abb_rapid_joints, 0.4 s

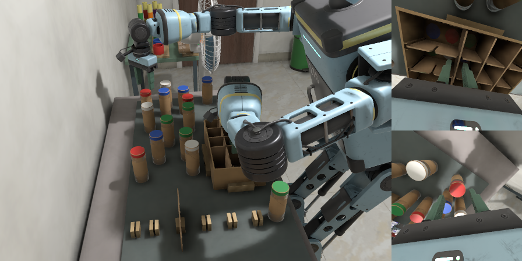R joints 108 16 -84 34 84 -90 -31, 681 -246 161, 1 0 -100, 76 -65 1, 58. L joints 99 28 -93 120 -104 88 -83, 368 73 92, 0 0 -100, 8 -100 0, 26. Torso joints 450. Base. Camera 475 909 752, 1 -81 -58, -100 1 -3
T_ROB_R: MoveAbsJ [108.2,15.7,-84.2,34.1,83.8,-89.8,-31.4], vmax, fine, tool0;
T_ROB_R: g_MoveTo 57.9;
T_ROB_L: MoveAbsJ [99.2,27.8,-93.1,119.6,-103.9,87.8,-82.8], vmax, fine, tool0;
T_ROB_L: g_MoveTo 26.2;
Set_torso [449.7];
Set_base [0.0,0.0,0.0];

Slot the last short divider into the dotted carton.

T_ROB_R: MoveAbsJ [108.5,15.8,-84.2,34.5,83.8,-89.9,-31.2], vmax, fine, tool0;
T_ROB_L: MoveAbsJ [106.0,32.8,-87.9,120.8,-94.6,91.4,-81.9], vmax, fine, tool0;
Set_torso [448.4];
